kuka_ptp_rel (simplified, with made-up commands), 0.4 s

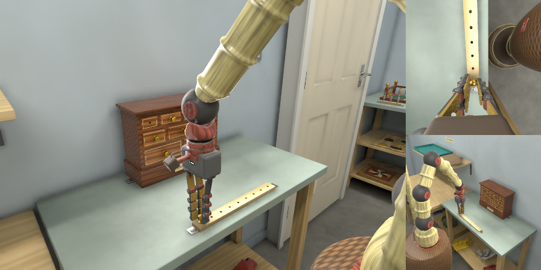R joints -36 6 19 119 0 36 109, 378 257 40, -1 -1 -100, -96 -30 1, 16. Torso joints 92. Base. Camera -142 471 462, 86 -36 -35, -39 -92 0

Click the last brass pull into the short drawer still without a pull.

PTP_REL {A1 0.03, A2 -1.42, A3 -0.64, A4 0.40, A5 -0.16, A6 0.79, A7 0.08}
GRIP(7.8)
